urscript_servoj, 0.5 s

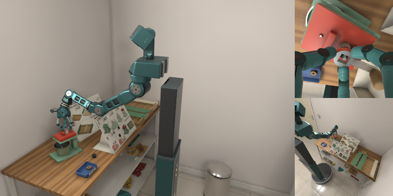R joints 6 49 60 38 -95 116, 643 8 1057, -1 0 -100, -39 -92 1, 28, tips 0 -22 151, 19 11 152, -20 11 152. Torso joints 796. Base. Camera -343 1187 1861, 28 -89 -37, -95 -31 2
servoj([0.1033, 0.8582, 1.0547, 0.6589, -1.6537, 2.0186])
rq_move(207)
set_thumb([0.000, -0.022, 0.151])
set_index([0.019, 0.011, 0.152])
set_middle([-0.020, 0.011, 0.152])
set_torso([0.796])
set_base([0.000, 0.000, 0.0000])

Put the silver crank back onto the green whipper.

servoj([0.1065, 0.8425, 1.0671, 0.6589, -1.6492, 2.0095])
rq_move(233)
set_thumb([0.000, -0.013, 0.148])
set_index([0.008, 0.003, 0.146])
set_middle([-0.009, 0.003, 0.146])
set_base([0.000, 0.000, -0.0001])
